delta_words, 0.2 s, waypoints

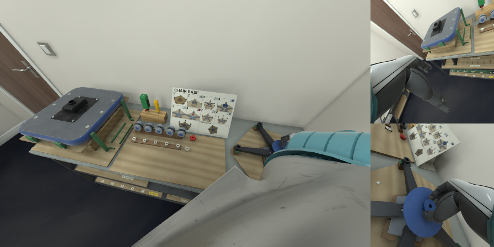R 552 588 345, 0 100 0, -49 0 87, 31, tips 16 24 124, 22 70 125, 4 71 125. L -538 372 -36, 0 100 0, 56 0 -83, 96, tips 15 12 123, 21 -106 124, 4 -106 125. Base. Head -34 48. Camera 720, 0 74 67, 100 0 0

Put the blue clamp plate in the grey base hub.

R up 1 tipaway 0 close 15t503525492i499483495m500491497 L right 0 B500500500 E500500
